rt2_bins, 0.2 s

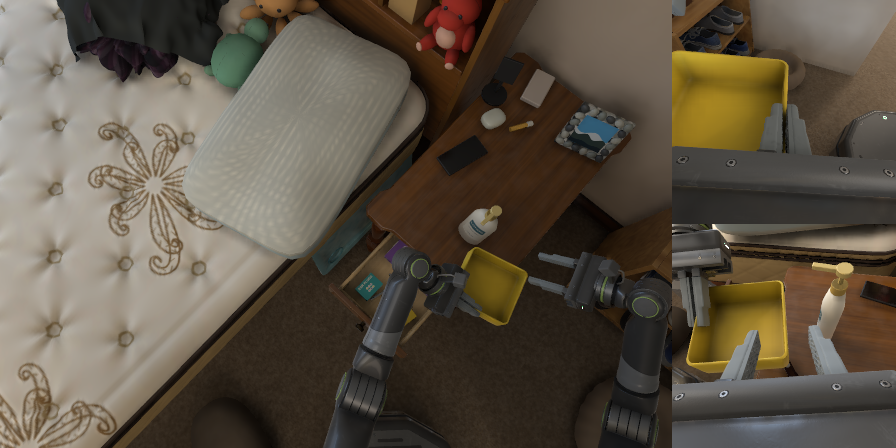R 645 -294 219, 40 70 -59, 87 -50 -1, 50. L 566 -158 158, -44 -75 -50, -87 50 1, 3. Camera 493 162 1216, 26 -1 -97, -3 -100 0

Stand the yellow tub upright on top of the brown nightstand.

0 136 142 108 132 125 128 146 128 128 128 128 128 128 254
